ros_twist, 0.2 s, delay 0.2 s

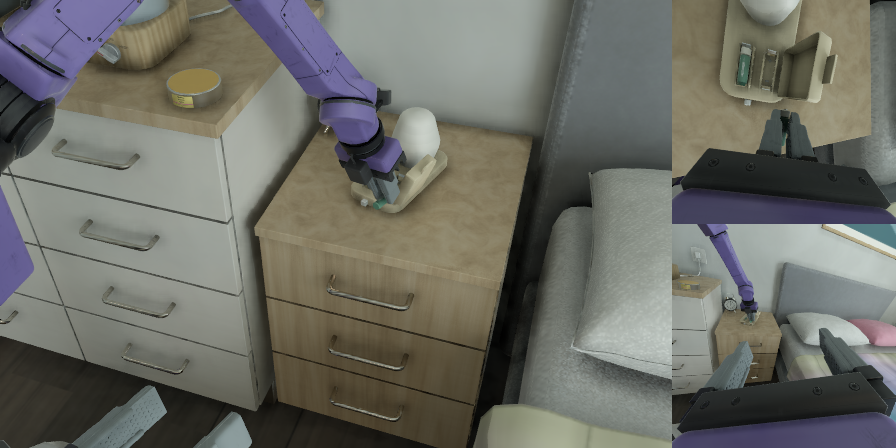R 447 -22 305, 28 96 -7, 89 -23 38, 94. L 440 599 70, 22 30 -93, 95 -30 12, 13. Camera 661 -268 765, -26 72 -65, 95 33 -1

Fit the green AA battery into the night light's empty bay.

right_twist: {linear: {x: 0.000, y: 0.000, z: 0.000}, angular: {x: 0.00, y: 0.00, z: 0.00}}
right_gripper: {position: 0.094}
left_twist: {linear: {x: 0.021, y: 0.130, z: -0.010}, angular: {x: -0.13, y: -0.07, z: 0.05}}
left_gripper: {position: 0.000}
